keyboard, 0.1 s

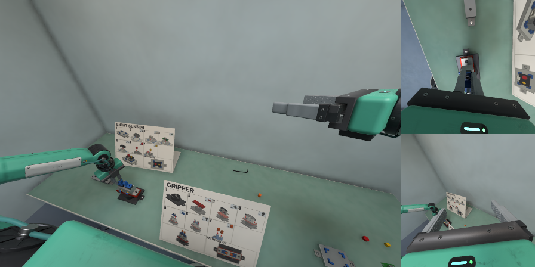R 201 130 256, -51 32 80, 86 11 51, 110. L -439 646 387, 0 100 0, 56 0 83, 14. Base. Head 15 40. Camera 1637, 0 64 77, 100 0 0

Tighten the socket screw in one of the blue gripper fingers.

L> s2 q12 z10
